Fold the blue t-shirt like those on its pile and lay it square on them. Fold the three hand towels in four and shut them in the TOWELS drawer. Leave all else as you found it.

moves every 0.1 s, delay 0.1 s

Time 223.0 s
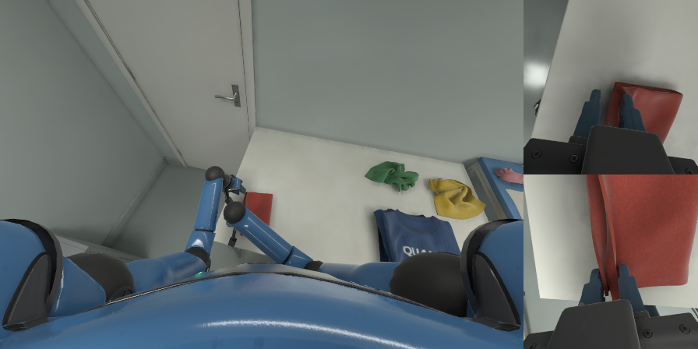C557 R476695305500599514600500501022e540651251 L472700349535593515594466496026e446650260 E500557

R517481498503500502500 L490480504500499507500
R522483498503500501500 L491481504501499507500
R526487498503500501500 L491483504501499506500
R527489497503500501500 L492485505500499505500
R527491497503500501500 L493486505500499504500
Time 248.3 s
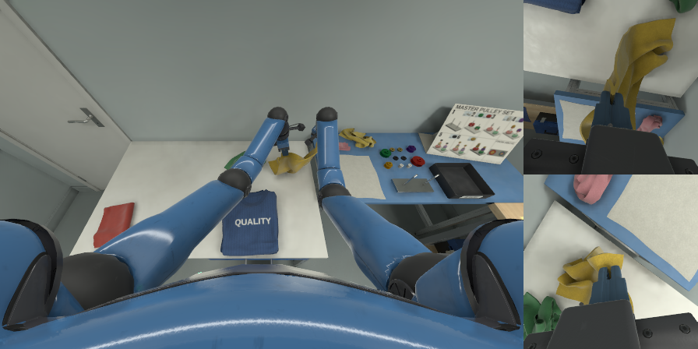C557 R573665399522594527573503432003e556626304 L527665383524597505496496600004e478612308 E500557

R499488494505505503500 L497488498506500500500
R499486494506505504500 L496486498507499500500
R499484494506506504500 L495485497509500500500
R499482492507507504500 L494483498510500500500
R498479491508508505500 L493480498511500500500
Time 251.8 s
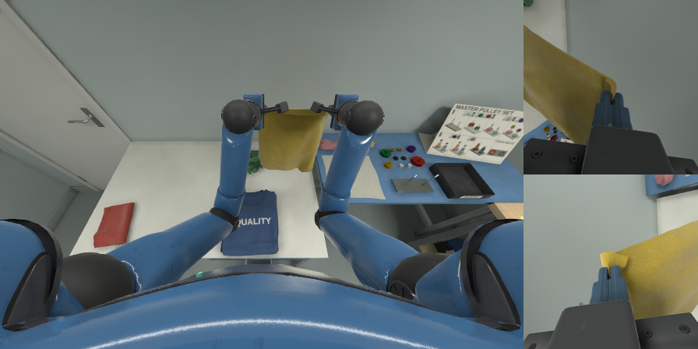C557 R559595376506553585500585447003e554637292 L499595375523552582499416554004e468634290 E500557

hold
hold
hold
hold
hold
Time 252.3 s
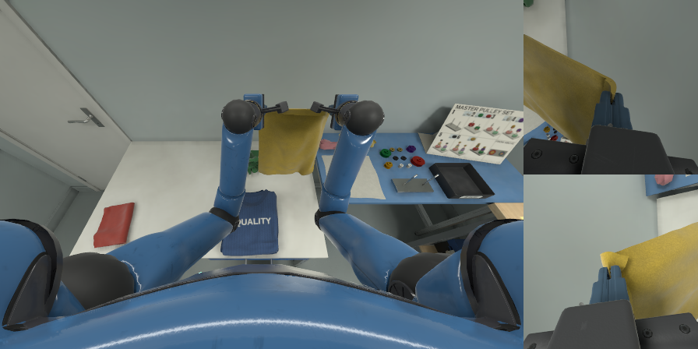C557 R559595376506553585500585447003e554637292 L499595375523552582499416554004e468634290 E500557

hold
hold
hold
hold
hold
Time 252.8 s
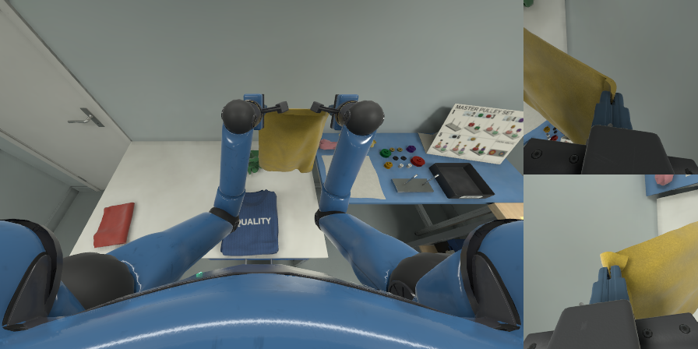C557 R559595376506553585500585447003e554637292 L499595375523552582499416554004e468634290 E500557

hold
hold
hold
hold
hold
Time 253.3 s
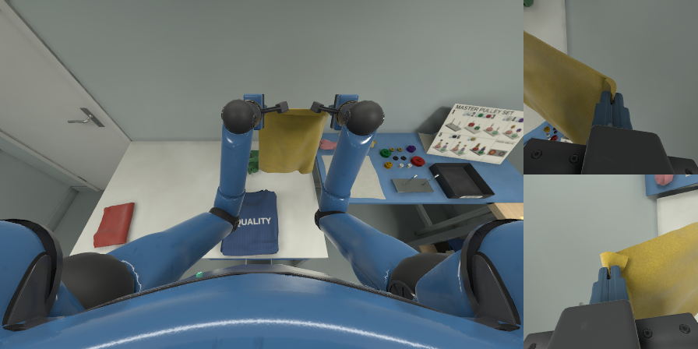C557 R559595376506553585500585447003e554637292 L499595375523552582499416554004e468634290 E500557

hold
hold
hold
B498503500
B496507500
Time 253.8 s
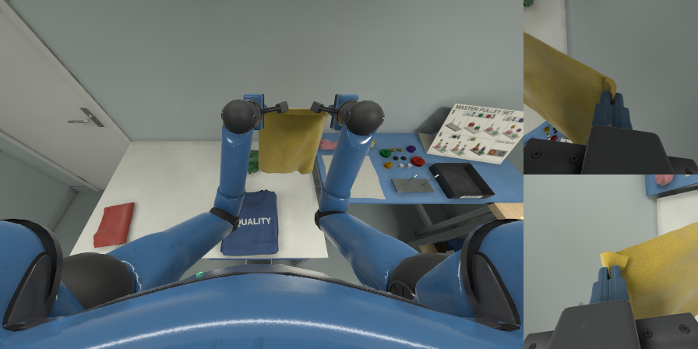C557 R559595376506553585500585447003e554637292 L499595375523552582499416554004e468634290 E500557

B494511500
B492515500
B490519500
B488522500
R498499499 B485525500
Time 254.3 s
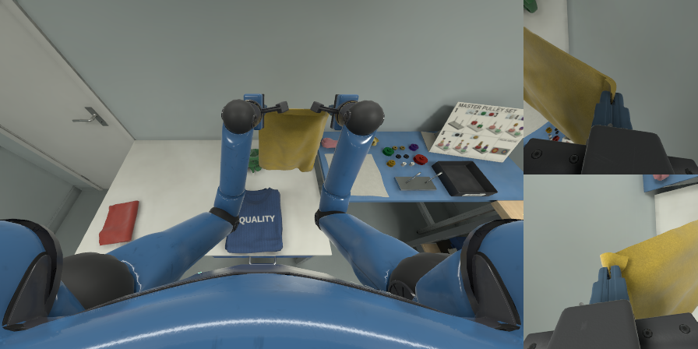C557 R559595376506553585500585447003e554637292 L499595375523552582499416554004e468633290 E500557

B483528500
B482532500
B481535499
B479537499
B477540500
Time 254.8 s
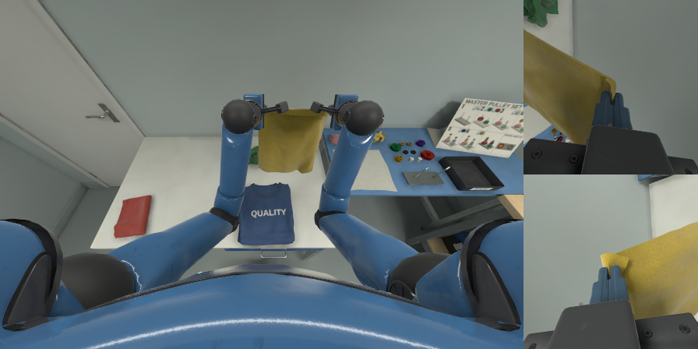C557 R559596376506553585500585447003e553637292 L499595375523552582499416554004e468634290 E500557

B476543500
B475544500
B474546500
B473547500
B473549499
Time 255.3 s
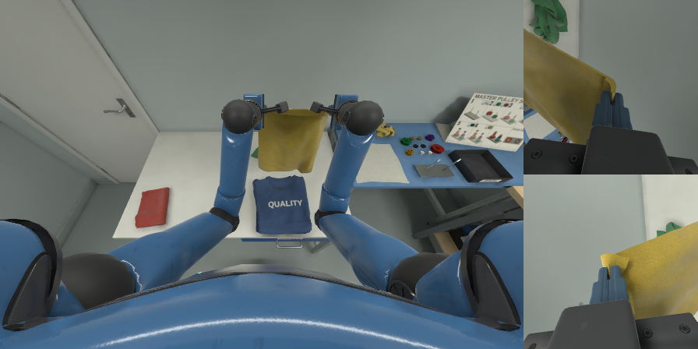C557 R559595376506553585500585447003e554637292 L499595375523552582499416554004e468634290 E500557

B472549499
B472550500
B472550500
B472550500
B472549500
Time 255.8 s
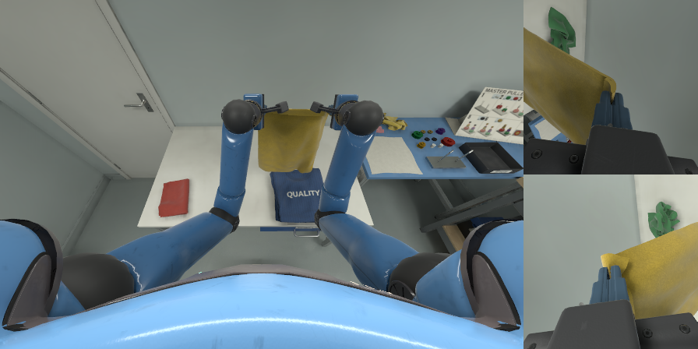C557 R559595376506553585500585447003e554637292 L499595375523552582499416554004e468634290 E500557

B473548500
B473547499
B474546499
B475544500
B476543500
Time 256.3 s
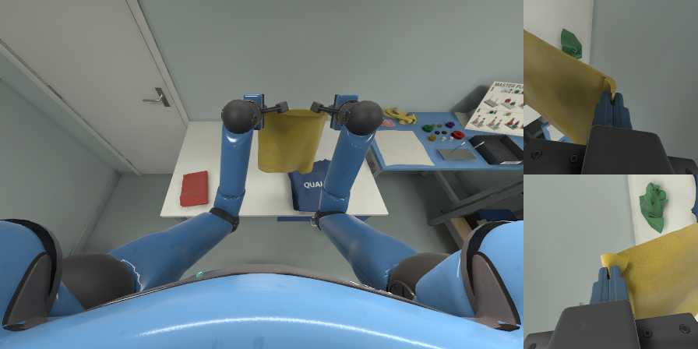C557 R559595376506553585500585447003e554637292 L499595375523552582499416554004e469634290 E500557

B477541500
B479538500
B480535500
B482532500
B484529500
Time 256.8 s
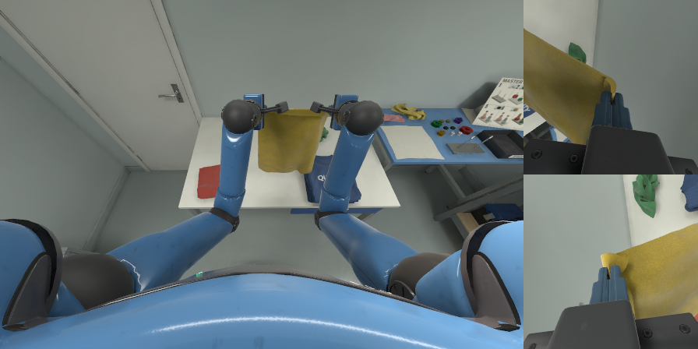C557 R559595376506553585500585447003e555637292 L499595375523552582499416554004e469634290 E500557

B485525500
B487522499
B490518500
B492515500
B494511500
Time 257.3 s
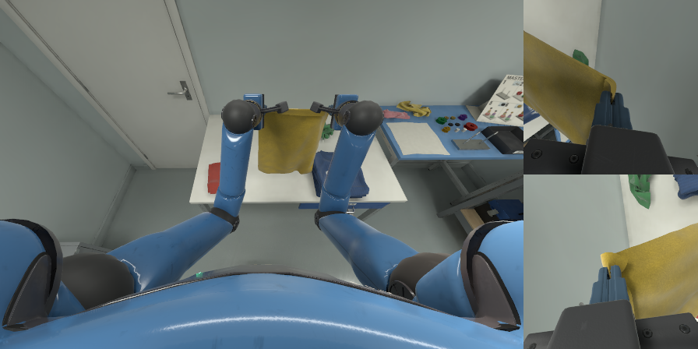C557 R559595376506553585500585447003e555637292 L499595375523552582499416554004e469634291 E500557

B496507500
hold
hold
hold
hold
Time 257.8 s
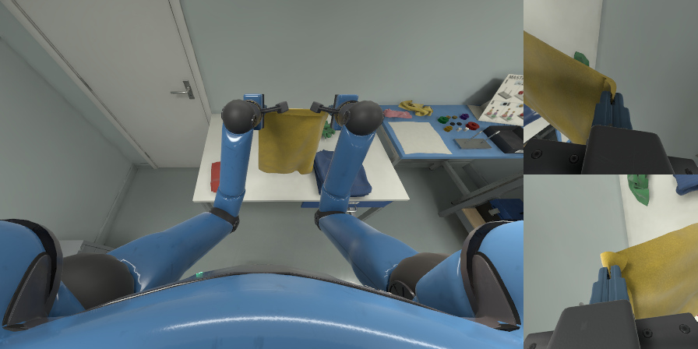C557 R559595376506553585500585447003e555637292 L499595375523552582499416554004e469634290 E500557

hold
hold
L499499499500500500500
hold
L500500500
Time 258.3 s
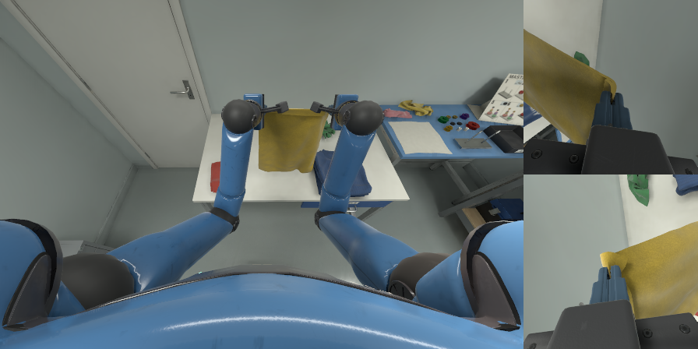C557 R559595376506553585500585447003e554637292 L499595375523552582499416554004e469633290 E500557

R498503497 L497503497
R493507494 L492506493
R489509491499501499500 L489509491500499500500
R487509489 L487510489499499500500
R485510489499501500500 L486512488
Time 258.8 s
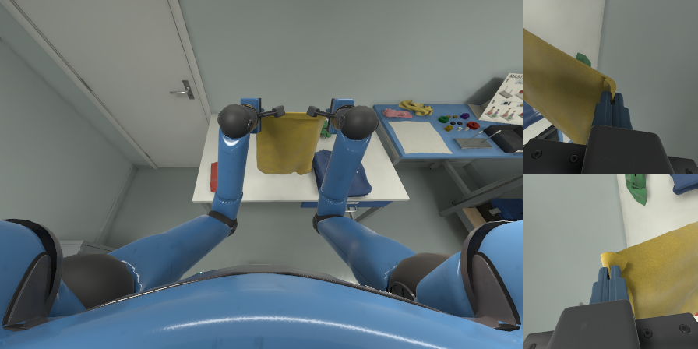C557 R556598373507554584501584446003e552639289 L496598373523553582499416554004e466636287 E500557

R485513488499501500500 L485514488
R485516487499501499500 L485516487499499501500
R484517486499501499500 L484518485
R483520485499501499500 L483521484499499501500
R483523483498502499500 L483523482498499500500
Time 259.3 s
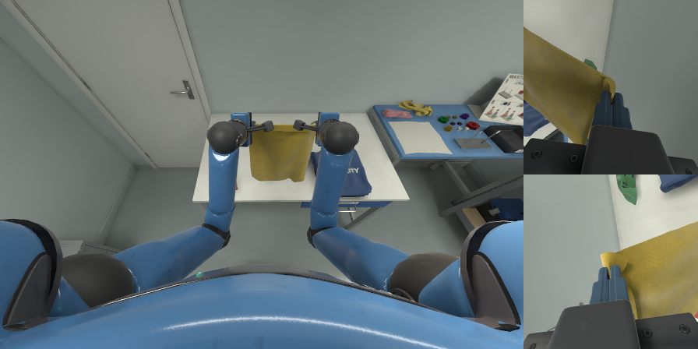C557 R548606367509555583501583445003e548643280 L488606366521555581499417556004e460642279 E500557

R485525481498502499500 L485526481498499500500
R487528481498502499500 L488529481498499501500
R492532480496501500500 L492532480497500501500
R497535479494500500500 L497535479494500500500
R500539478492500500500 L500539478492500500500
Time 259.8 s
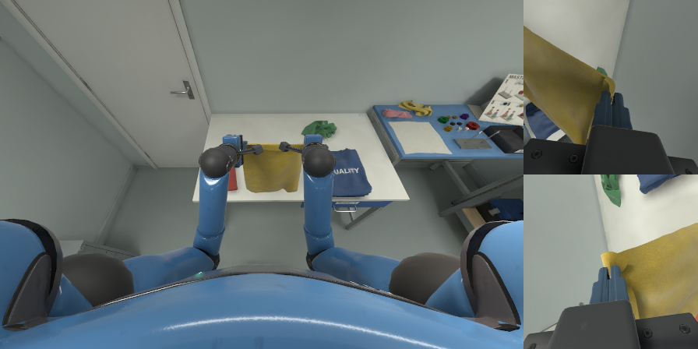C557 R541621357513559580501580441003e547649263 L481622356520558579499420560004e453649262 E500557

R501542476491500500500 L501542476491500500500
R501544477490500500500 L501544477490500500500
R500545478490500500500 L500545478490500500500
R500546482490500500500 L500545483490500500500
R500546487490500500500 L501546488490500500500
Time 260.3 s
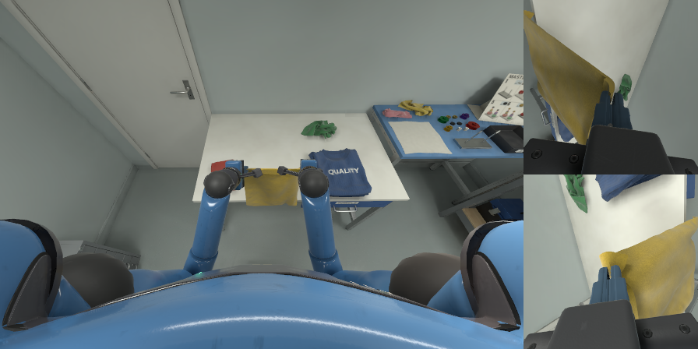C557 R541644345513571569502570428003e552652244 L481645343520570568499431572004e446652244 E500557

R501546492489501500500 L501546493489500500500
R501545496488500500500 L500544497488500500500
R500543498488500501500 L500542498489500500500
R500541499489500500500 L500541498489500500500
R500538498490500500500 L500538498490500500500
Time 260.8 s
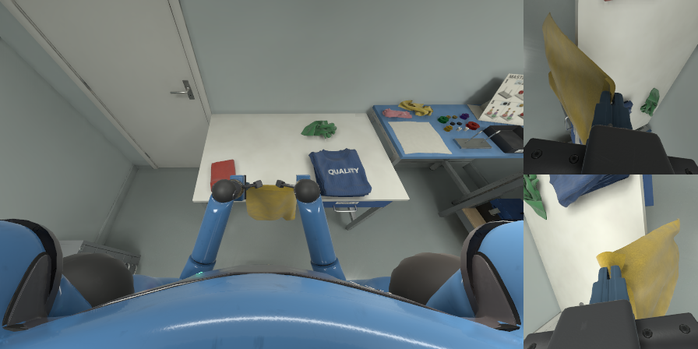C557 R541669340513584553501554416003e554652239 L481670339520582553499446584004e445652239 E500557

R500535498491500500500 L499535498491500500500
R500532498492500500500 L500532498491500500500
R500530498492500500500 L500529499492500500500
R500527499492500500500 L500526499493500500500
R500524500493500500500 L500524500494500500500
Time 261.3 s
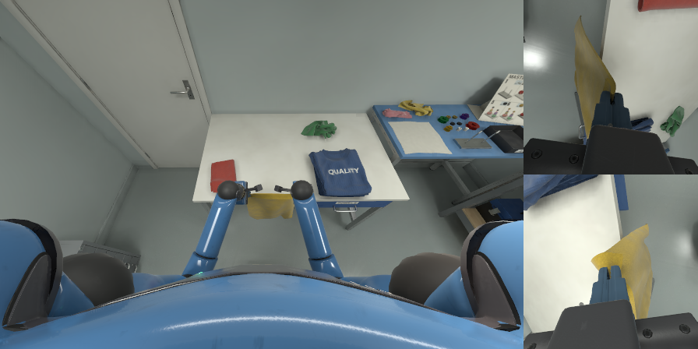C557 R541689340514591539502539408003e553652241 L482689339520590538498461592004e446652242 E500557

R500521500494500500500 L500521500494500500500
R500518500495500500500 L500518499494500500500
R500516500496500500500 L500516499495500500500
R500514499496500500500 L500514500496500500500
R500512499496500500500 L500513500497500500500
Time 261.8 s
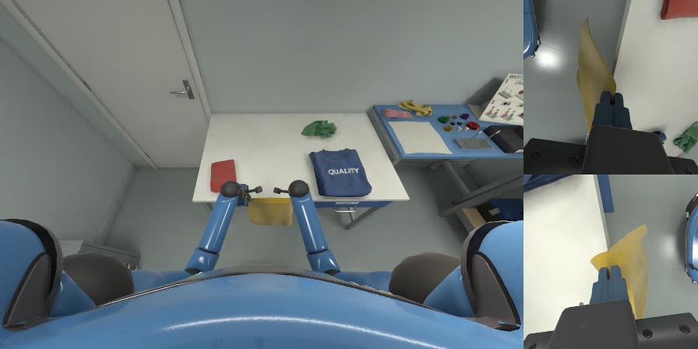C557 R541700340514595529502529404003e552652245 L482700339521594528498471596004e447652246 E500557

R500511500497500500500 L499512500497500500500
R500508500 L499508500
R500503500499500500500 L500502500499500500500
hold
L500499499
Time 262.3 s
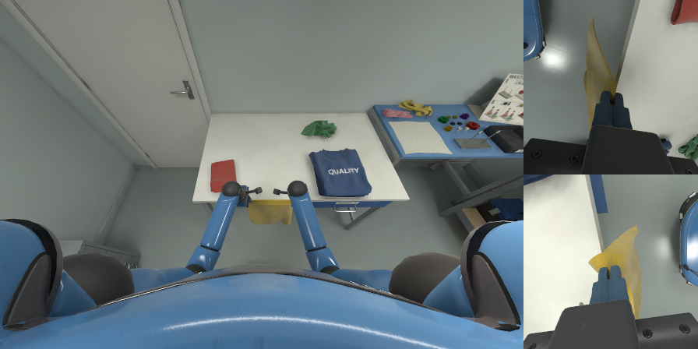C557 R541705340514596525502525403003e551652247 L481706339521595525498475597004e447652247 E500557

hold
hold
L500500500
B502500500
B506500500
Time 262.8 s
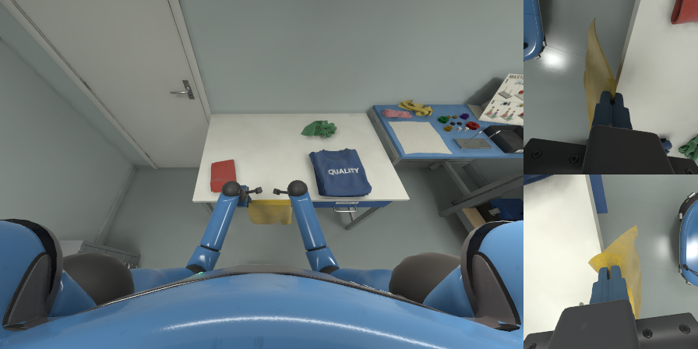C557 R541705340514596525502525403003e551652248 L482705339521595525498475597004e447652247 E500557

B510500500
B514500500
B519500500
B523500501
B526501501
